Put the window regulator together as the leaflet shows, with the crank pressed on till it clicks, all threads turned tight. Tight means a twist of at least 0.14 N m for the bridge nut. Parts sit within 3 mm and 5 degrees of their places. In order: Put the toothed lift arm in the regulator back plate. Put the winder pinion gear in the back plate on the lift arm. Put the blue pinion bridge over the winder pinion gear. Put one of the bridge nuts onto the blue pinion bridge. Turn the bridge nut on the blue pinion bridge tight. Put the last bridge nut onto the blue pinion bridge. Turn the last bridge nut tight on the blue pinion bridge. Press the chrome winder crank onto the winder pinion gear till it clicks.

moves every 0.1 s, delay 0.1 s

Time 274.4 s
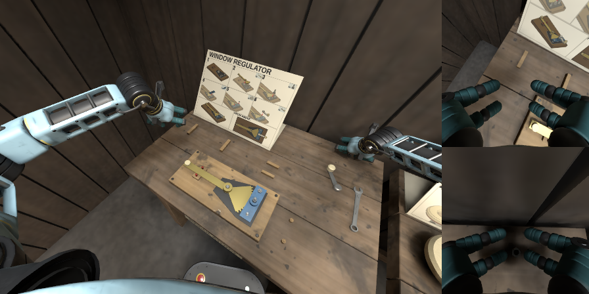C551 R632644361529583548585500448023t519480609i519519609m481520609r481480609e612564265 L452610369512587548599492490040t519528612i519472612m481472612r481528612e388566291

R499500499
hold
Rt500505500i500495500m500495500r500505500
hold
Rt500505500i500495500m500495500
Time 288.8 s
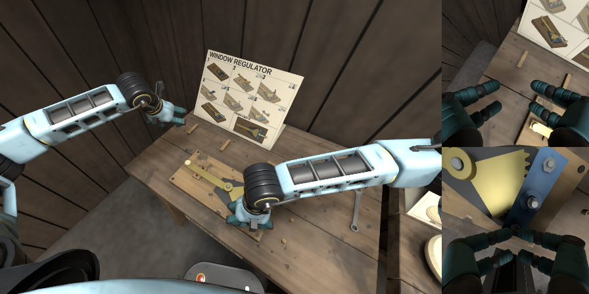C551 R517633289500600500600500499007t519489609i519511609m481511609r481488609e590557287 L452610369512587548599492490040t519528612i519472612m481472612r481528612e389566291

R508500501500453500500
hold
hold
hold
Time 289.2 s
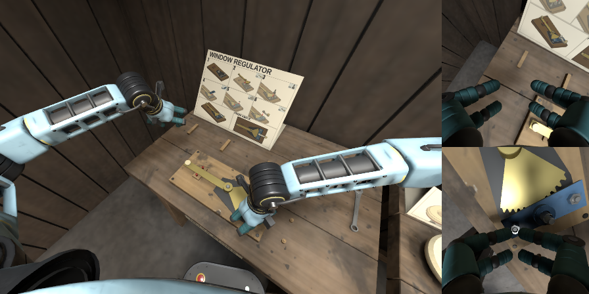C551 R519633289500600500587500549007t519489609i519511609m481511609r481488609e592555286 L452610369512587548599492490040t519528612i519472612m481472612r481528612e388566291

hold
R501504499
R500509499500504499500
R497508498500524499500e493504504
R493505498501547500500
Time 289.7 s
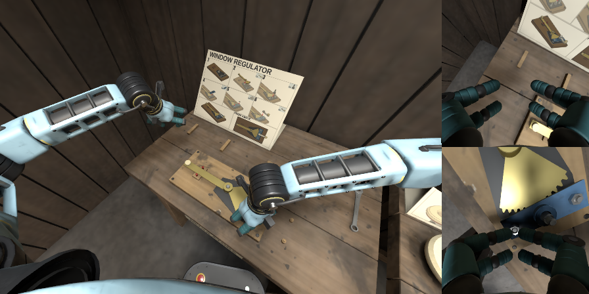C551 R519635289500600500589500546007t519489609i519511609m481511609r481488609e591556286 L452610369512587548599492490040t519528612i519472612m481472612r481528612e389566291

R491503498501564500500
R490503500500570500500
R490502502500571500500
R491502505500571501500t500501501
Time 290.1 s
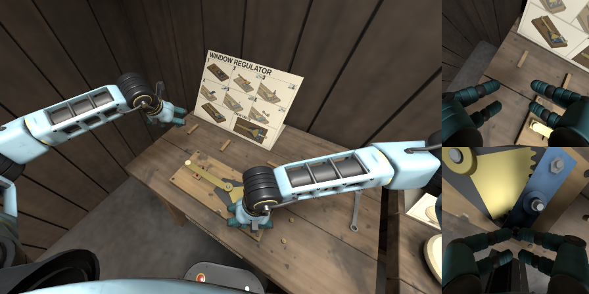C551 R516636289500600501599500484008t519488609i519512608m481511609r481488609e589559288 L452610369512587548599492490040t519528612i519472612m481472612r481528612e389567292

R492502506500572501500i500499501e494511502
R494502508500572501500e495511501
R496502509500572500500
R498500509500567500500i500498501
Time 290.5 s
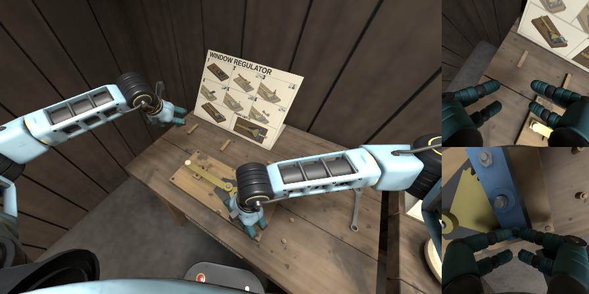C551 R513636291500600500551500414009t519488610i519512609m481511609r481488609e587563288 L452610369512587548599492490040t519528612i519472612m481472612r481528612e389567292

R499496506500547500500t500502500
R500492502500520501500t500502499
R501493497500484501500i500497499
R501496492500455500500
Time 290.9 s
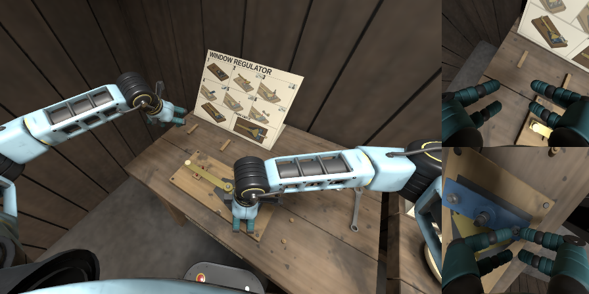C551 R512635294501600500493500400007t519489610i519512610m481511609r481488609e587566288 L452610369512587548599492490040t519528612i519472612m481472612r481528612e389566291

R503499489500437500500i500500499
R505499489500431500500t500499500
R508499490500429500500e505486499
R509499492500429500500
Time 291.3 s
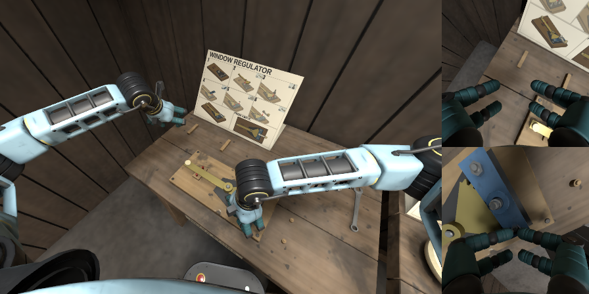C551 R513634291500600500554500416005t519489609i519511609m481511609r481488609e588563288 L452610369512587548599492490040t519528612i519472612m481472612r481528612e389566291

R511500494500429500500
R512500496500429500500
R512500498500429500500
R511500500500433500500
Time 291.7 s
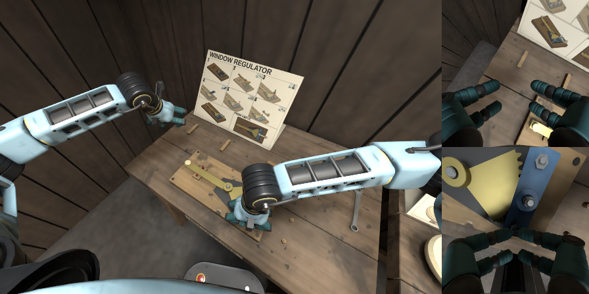C551 R516634289500600501599500488006t519489609i519511609m481511609r481488609e590559287 L452610369512587548599492490040t519528612i519472613m481472612r481528612e389566291

R508505501500454499500
R504509500500480499500
R498508499500517500500
R494505498500546500500e494509503
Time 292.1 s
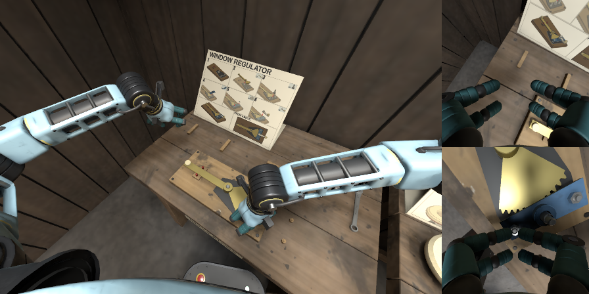C551 R519635289500600501589499546006t519489608i519511609m481511609r481488609e592558286 L452610369512587548599492490040t519528612i519472612m481472612r481528612e389567291

R491504498500564500500t500499502e493512504
R490504500500571500500e492514504
R490504503499572500500t500499503e493516503
R491503505499573501500e494514502
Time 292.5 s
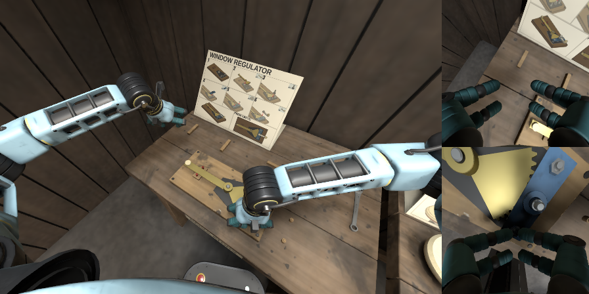C551 R516635289500600501599500485006t519489607i519511609m481511609r481488609e590560287 L452610369512587548599492490040t519528612i519472612m481472612r481528612e389567292

R492503506500572501500t500499503i500500501
R493502507500572501500
R495502509500572500500
R497501509500569500500t500501500
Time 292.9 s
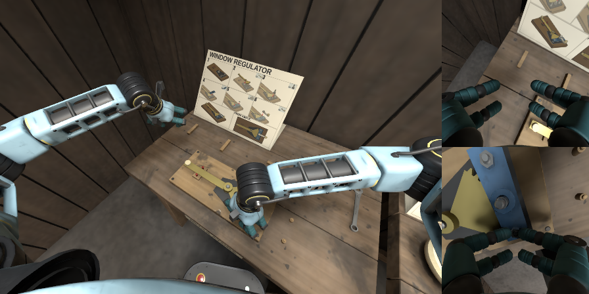C551 R513635291500600501552500415008t519487611i519512608m481511609r481488609e587565288 L452610369512587548599492490040t519528612i519472612m481472612r481528612e389567291

R499497506500548500500i500499502
R499493502500521501500t500502499
R500494497500484501500
R501496492500455500500t500502498
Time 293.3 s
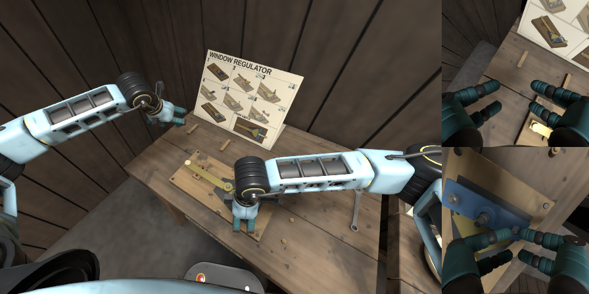C551 R512635294501600500493500400008t519488611i519512610m481511609r481488609e587568287 L452610369512587548599492490040t519528612i519472612m481472612r481528612e389566291

R503498489500437500500t500500499i500500499e501486502
R506499489500431500500
R508499490500429500500
R510500492500429500500
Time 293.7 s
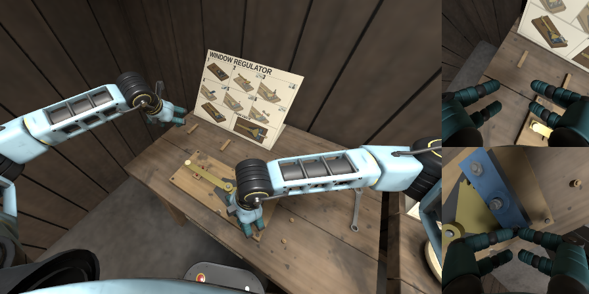C551 R513633291500600500563500423006t519489609i519511609m481511609r481488609e588563287 L452610369512587548599492490040t519528612i519472612m481472612r481528612e389566291

R510500494500429500500
R511500496500429500500
R512499499500429500500
R512499501500433499500e506486497
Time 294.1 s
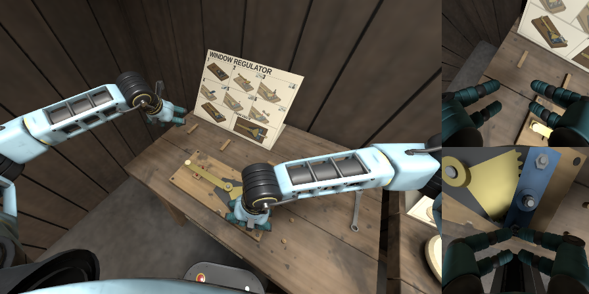C551 R516633289500600500599500488007t519489609i519511609m481511609r481488609e590560287 L452610369512587548599492490040t519528612i519472612m481472612r481528612e389566291

R508500501500454499500
R504500500500477500500
hold
hold
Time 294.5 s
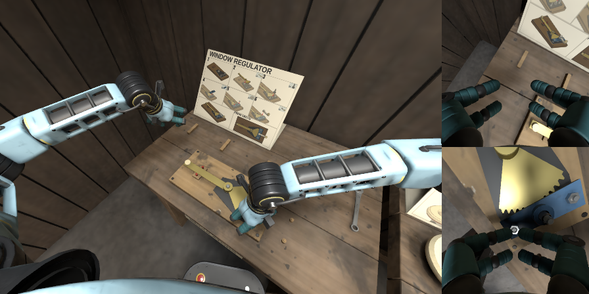C551 R519633289500600501587499549007t519489609i519511609m481511609r481488609e592556286 L452609369512587548599492490040t519528612i519472612m481472612r481528612e389566291

hold
R500505498
R499509498499504500500
R496509497499524500500
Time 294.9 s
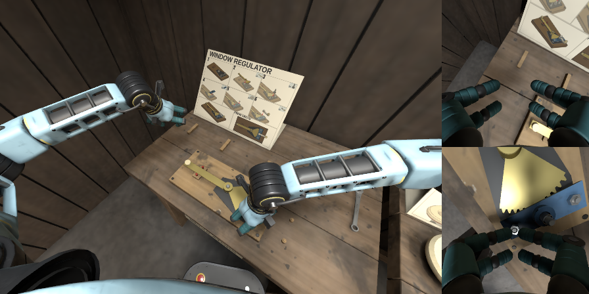C551 R519634289500600500587500549007t519489609i519511609m481511609r481488609e592556286 L452609369512587548599492490040t519528612i519472612m481472612r481528612e389566291

R493506497499547500500
R491505498500564500500
R490505500499570499500
R490504502499572499500t500499503
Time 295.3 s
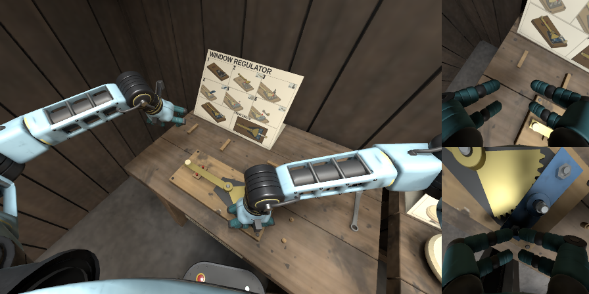C551 R516635289500600501600500495006t519489607i519512608m481511609r481488609e591560287 L452609369512587548599492490040t519528612i519472612m481472612r481528612e389566292

R491504504499572500500i500499502
R492504506500572500500t500498504e493512502
R494505508500572500500
R497505509500572500500
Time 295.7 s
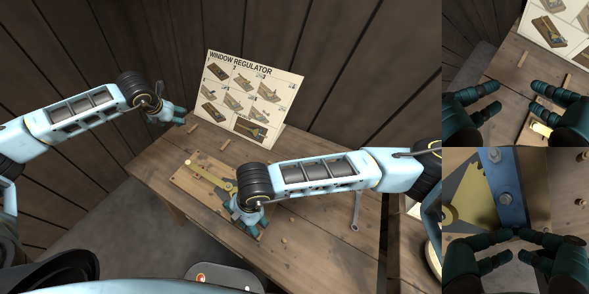C551 R513635291501600500560500420006t519489608i519512609m481511609r481488609e588565288 L452610369512587548599492490040t519528612i519472612m481472612r481528612e389567292

R498504509500567501500
R499498506500547501500i500499502
R500493502500520501500
R501493496500484501500
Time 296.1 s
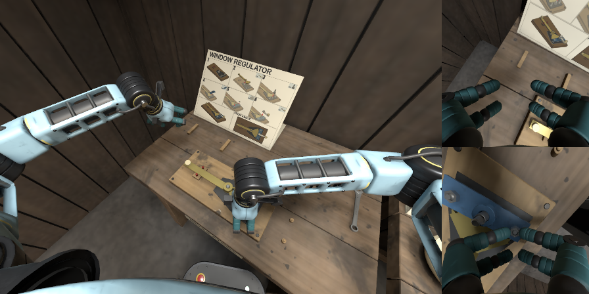C551 R512635294500600500493500400009t519487611i519512611m481511609r481488609e587569287 L452610369512587548599492490040t519528612i519472612m481472612r481528612e389566291

R502495492500455500500t500502499
R503498489500437500500t500501498i500500499
R505499489500430500500t500501498
R508500490499429500500
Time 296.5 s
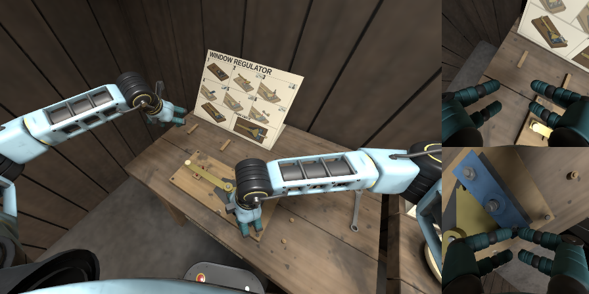C551 R513634291500600500545500411007t519488610i519511610m481511609r481488609e588567287 L452610369512587548599492490040t519528612i519472612m481472612r481528612e389566291

R510500492499429500500i500500499e505485499
R511500494500429500500
R511499496500429501500
R512499499500429500500
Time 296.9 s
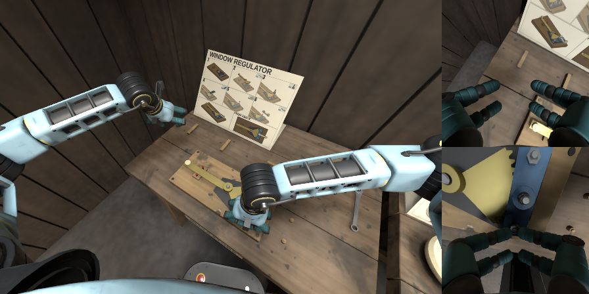C551 R516634289500600500599500488006t519489609i519511609m481511609r481488609e590561286 L452610369512587548599492490040t519528612i519472612m481472612r481528612e389566291

R511500501500433500500
R508505501500454500500
R503509500500481500500
R498508498500517500500
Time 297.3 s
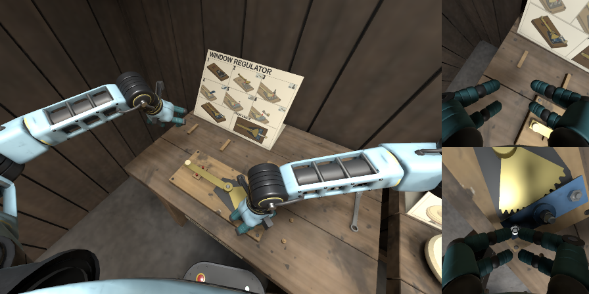C551 R519635289500600500589500546006t519489609i519511609m481511609r481488609e592559286 L452610369512587548599492490040t519528612i519472612m481472612r481528612e388566291

R493505497500546500500
R490504498500564500500e492511504
R489503500500571500500e490513504
R490502502500572500500i500501502e491514503
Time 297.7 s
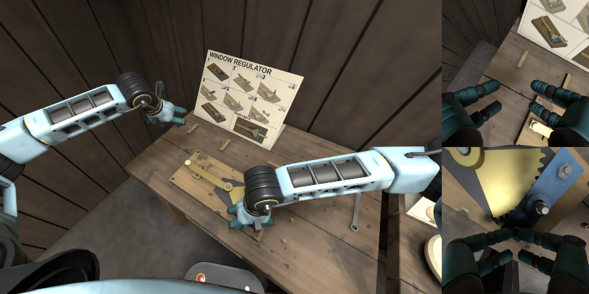C551 R516636289500600500599500485007t519488609i519511608m481511609r481488609e590562287 L452610369512587548599492490040t519528612i519472613m481472612r481528612e389567292

R491502504500572500500e492515502
R492502506500572500500t500501500
R493502507500572500500i500500502
R496502509500572500500t500502500i500499501
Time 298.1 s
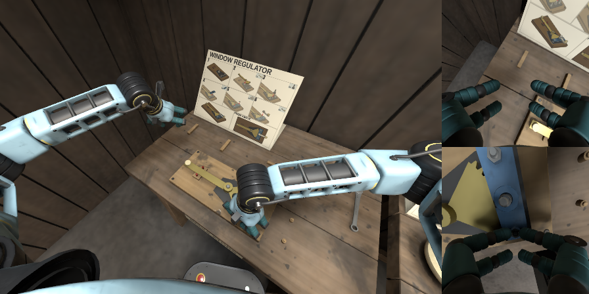C551 R513636291501600500561500421009t519488609i519513610m481511609r481488609e588566287 L452610369512587548599492490040t519528612i519472612m481472612r481528612e389567291

R498500509500568501500
R499496506500548501500i500497500
R500492502500521500500i500497499
R501492496500484500500t500502499i500496498
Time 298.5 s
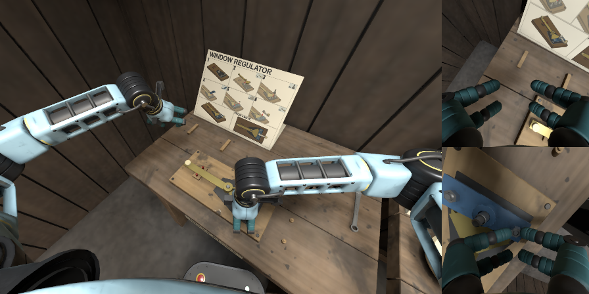C551 R512635294500600499493499400009t519488610i519513611m481511609r481488609e587571286 L452610369512587548599492490040t519528612i519472612m481472612r481528612e388566291

R501495492500455500500t500502499
R503498489500437501500t500500499i500499499e502488501
R506499489500431500500t500499500e504485501
R508500490500429500500i500501500
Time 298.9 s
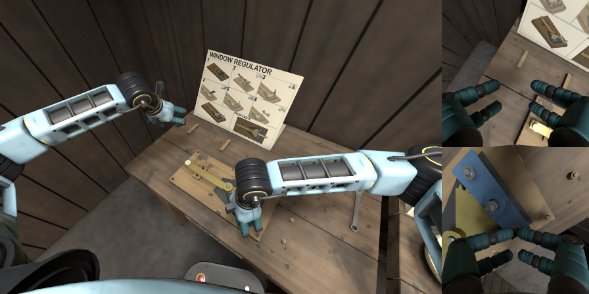C551 R513634291500600499545499411005t519490609i519510609m481511609r481488609e588568287 L452610369512587548599492490040t519528612i519472612m481472612r481528612e389567291

R510500492500429500500
R510500494500429501500
R511499496500429500500
R512499498500429500500
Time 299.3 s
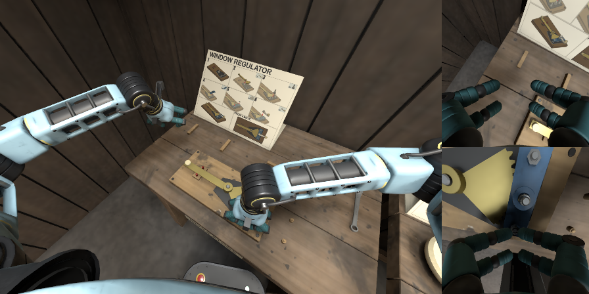C551 R516634289500600500597500477006t519489609i519511609m481511609r481488609e590563286 L452610369512587548599492490040t519528612i519472612m481472612r481528612e389566291

R511499500499433500500
R508500501499454500500
R504500501500477500500
hold
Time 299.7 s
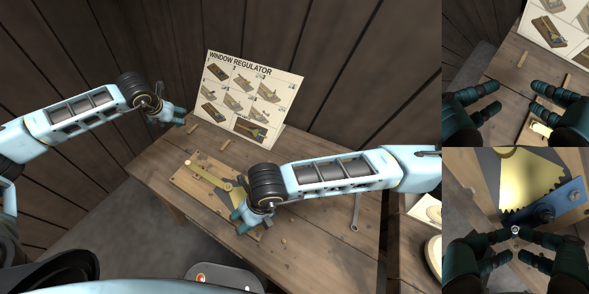C551 R519634289500600499589500546006t519489609i519511609m481511609r481488609e593560285 L452610369512587548599492490040t519528612i519472612m481472612r481528612e388566291

hold
hold
R501505498
R500509498500504500500
R497508498500524501500e497506501
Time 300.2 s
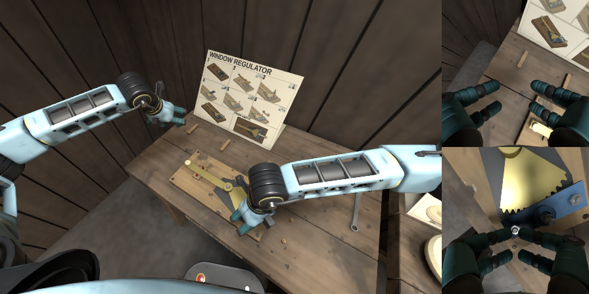C551 R519634289500600500587500549006t519489609i519511609m481511609r481488609e593560285 L452610369512587548599492490040t519528612i519472612m481472612r481528612e389566291

R493505497500547500500
R490503498500564500500
R489503500500570500500
R490503502500571500500
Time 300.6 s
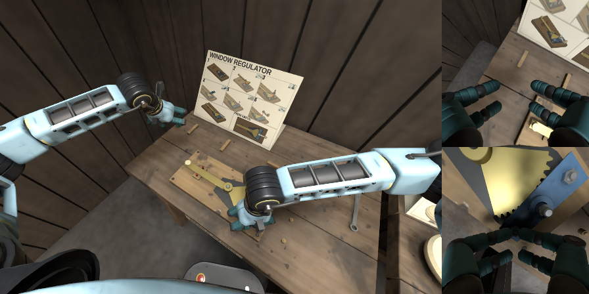C551 R517636289500600500600500506007t519488609i519512608m481511609r481488609e591563286 L452610369512587548599492490040t519528612i519472612m481472612r481528612e389567292

R491502504500572500500
R492502506499572500500e494514501
R494502508500572501500t500501501e495512500
R496502509500572501500i500499501
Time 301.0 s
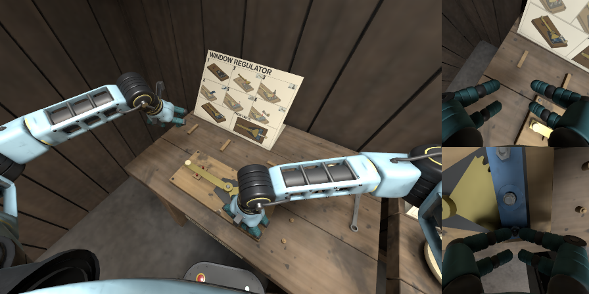C551 R513636291500600500560500420008t519488609i519512609m481511609r481488609e588569287 L452610369512587548599492490040t519528612i519472612m481472612r481528612e389567291

R498501509500568500500
R500497506500547500500
R501493502500520500500i500498501
R501493496500484501500t500502499i500498500
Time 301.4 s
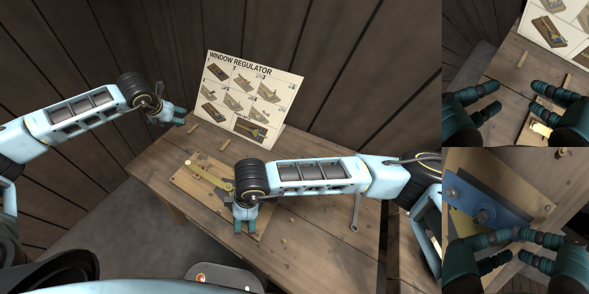C551 R512636293500600500497500400009t519488610i519512610m481511609r481488609e587572286 L452610369512587548599492490040t519528612i519472612m481472612r481528612e389567291

R502496492500455501500
R503498489500437500500t500500499i500500499
R505499489500430500500
R508499490500429500500
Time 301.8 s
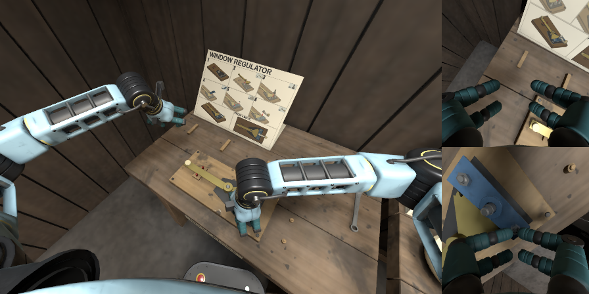C551 R512634292500600500535500406005t519489609i519511610m481511609r481488609e588570286 L452610369512587548599492490040t519528612i519472612m481472612r481528612e389566291

R509500492500429500500e507485499
R511500494500429500500
R511500496500429500500
R512500499500429500500
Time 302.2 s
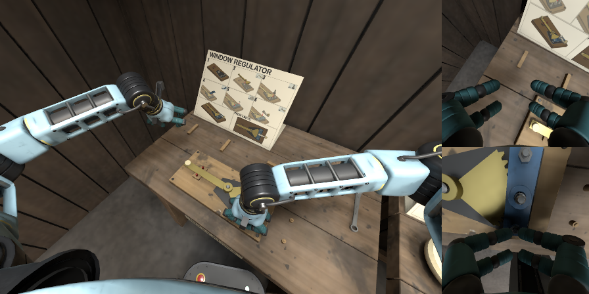C551 R515634289500600500594500467006t519489609i519511609m481511609r481488609e590565286 L452610369512587548599492490040t519528612i519472612m481472612r481528612e389567291

R511500500500433500500
R508504501500454500500
R504509500500481500500
R498508498500517500500
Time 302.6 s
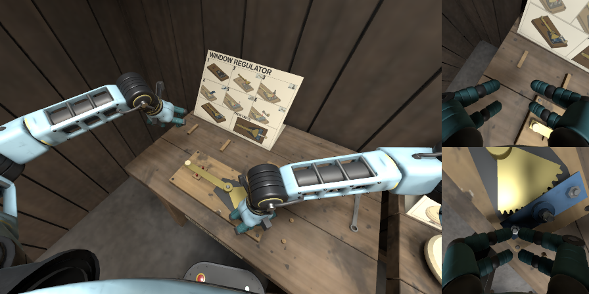C551 R519635289500600500590500543006t519489609i519511609m481511609r481488609e593561285 L452610369512587548599492490040t519528612i519472612m481472612r481528612e389567291

R493505497500546500500
R491504498500564500500t500499502e492514503
R490504500499571500500i500500501e491515503
R490503502499572500500e491514503
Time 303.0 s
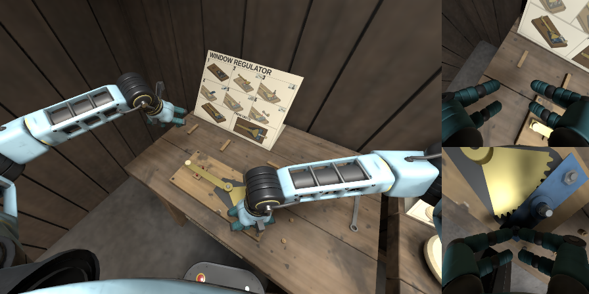C551 R517636289500600500600500506006t519489608i519511608m481511609r481488609e592564286 L452610369512587548599492490040t519528612i519472612m481472612r481528612e389567292

R490503504499572500500t500500502
R492502506500572500500i500500502
R494502508500572500500i500499502
R496501509500573500500
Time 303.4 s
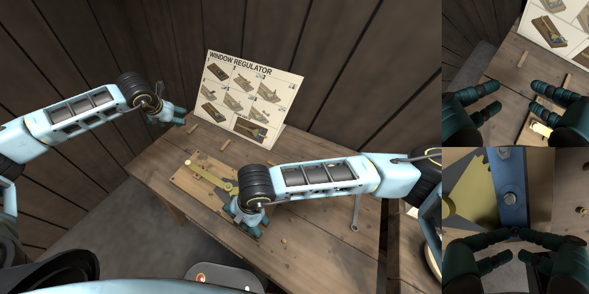C551 R513636291500600500561500421009t519487610i519513609m481511609r481488609e588570286 L452610369512587548599492490040t519528612i519472612m481472612r481528612e389566291

R498500509500569500500
R500497506500548500500t500502499
R500493502500521501500i500497499
R501492497500484501500i500497498
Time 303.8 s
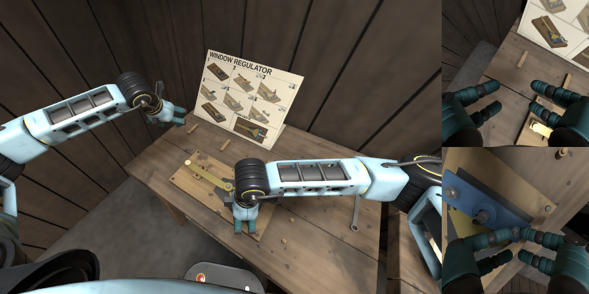C551 R512636293500600500497500400010t519487611i519513611m481511609r481488609e588573286 L452610369512587548599492490040t519528612i519472612m481472612r481528612e389566291

R501495492501455501500t500502498i500497498
R503498489501437500500t500501499e503487502
R505500489500431500500t500499500i500500499e503485502
R508500490500429500500t500499500i500501500e504483501
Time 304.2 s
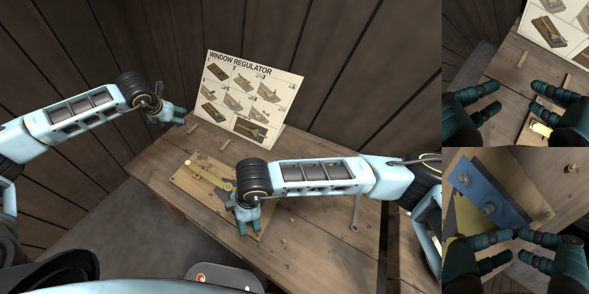C551 R512634292500600500535500406005t519489609i519510609m481511609r481488609e588571286 L452610369512587548599492490040t519528612i519472612m481472612r481528612e389566291

R510500492500429500500e507485499
R511499494500429500500
R511499496500429500500
R512499499500429500500
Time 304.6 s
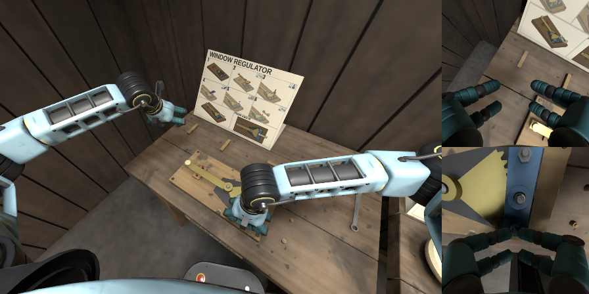C551 R516634289500600500597500477006t519489609i519511609m481511609r481488609e591564286 L452610369512587548599492490040t519528612i519472612m481472612r481528612e389566291

R511500500500433500500
R508500501500454500500
R504500500500477500500
R501499500500493500500
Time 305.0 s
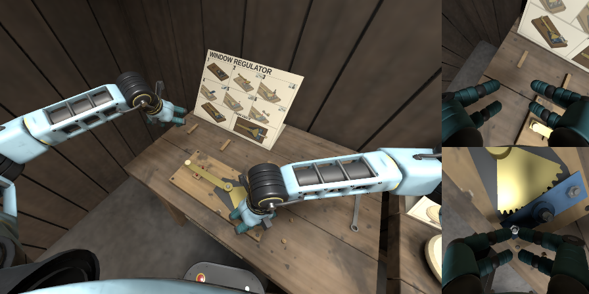C551 R519634289500600500590500543006t519488609i519511609m481511609r481488609e593562285 L452610369512587548599492490040t519528612i519472612m481472612r481528612e388566291

hold
hold
R501505499
R500510498500504500500
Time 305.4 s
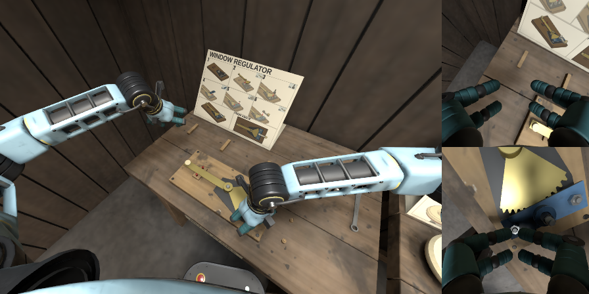C551 R519634289500600500587500549006t519488609i519511609m481511609r481488609e593561285 L452610369512587548599492490040t519528612i519472612m481472612r481528612e389566291

R497509497500524500500
R493505497500547500500t500500501
R491503498500564500500
R490503499500570500500e491513503
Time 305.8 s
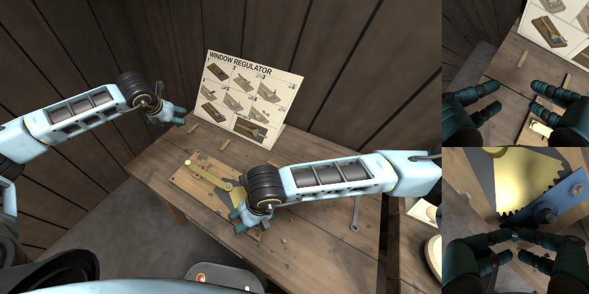C551 R518636289500600500597500526007t519489608i519511608m481511609r481488609e593564285 L452610369512587548599492490040t519528612i519472612m481472612r481528612e389566292

R490503502500572500500
R491502504500572500500t500500501
R492502506500572500500
R494502508500572501500t500501501i500499501
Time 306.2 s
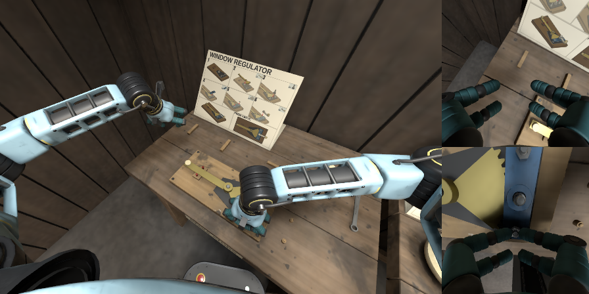C551 R514636290500600501576500435008t519488609i519512609m481511609r481488609e589570286 L452610369512587548599492490040t519528612i519472613m481472612r481528612e389567292

R496502509500572501500
R498501509500567501500
R499497506500547500500
R500493502500520500500i500498501
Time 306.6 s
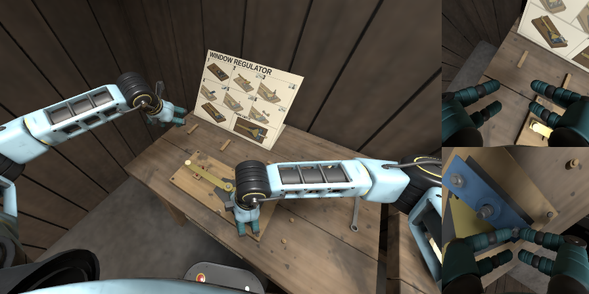C551 R512636293500600500511500401009t519488610i519512609m481511609r481488609e588574285 L452610369512587548599492490040t519528612i519472612m481472612r481528612e389567291

R501493496500484500500
R502495492500455500500t499502499i500498500
R504498489500437500500t500500499i500500499
R506500489500431500500e505483502
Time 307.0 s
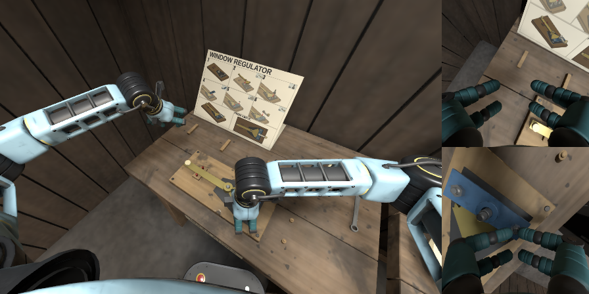C551 R512634292500600500525500403005t518489610i519511610m481511609r481488609e588572285 L452610369512587548599492490040t519528612i519472612m481472612r481528612e389566291

R507500490500429500500e506484501
R509500492500429500500e507486499
R511499494500429500500e507485498
R512499496500429500500e509485497
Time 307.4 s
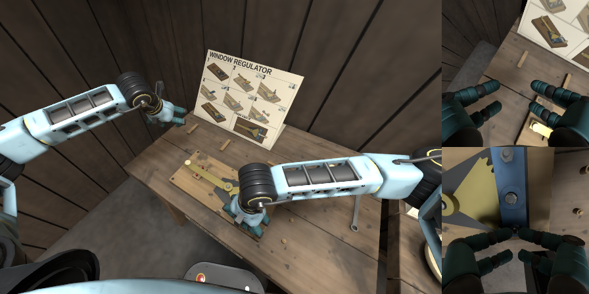C551 R514634289500600501585500447006t519489609i519511609m481511609r481488609e590568286 L452610369512587548599492490040t519528612i519472612m481472612r481528612e389566291

R512499499500429500500
R511501500500433500500
R508505501500454500500
R503509500500481500500
